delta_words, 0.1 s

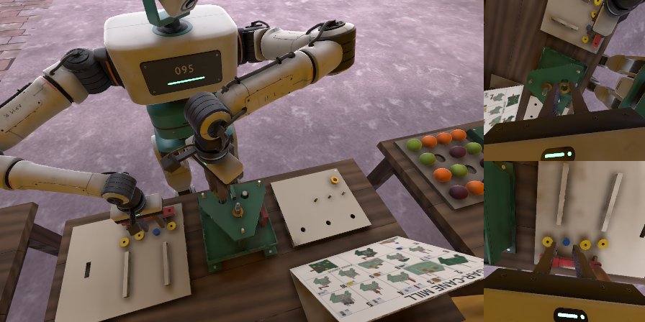R -282 720 248, 0 100 0, -97 0 -25, 42. L -51 501 265, 0 100 0, -70 0 71, 27. Base. Camera 760, 1 81 59, 100 -2 0

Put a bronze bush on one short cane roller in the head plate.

R right 0 L down 1 away 1 close 27 B500500500
